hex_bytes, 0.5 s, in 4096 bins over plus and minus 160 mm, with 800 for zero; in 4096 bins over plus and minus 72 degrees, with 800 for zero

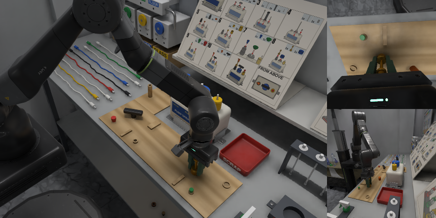R 110 704 543, 0 100 0, -70 0 72, 25. Base. Camera 1510, 1 65 76, 100 -1 0

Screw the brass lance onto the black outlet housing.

7E782B6807FE7EF6C7D3B800800800
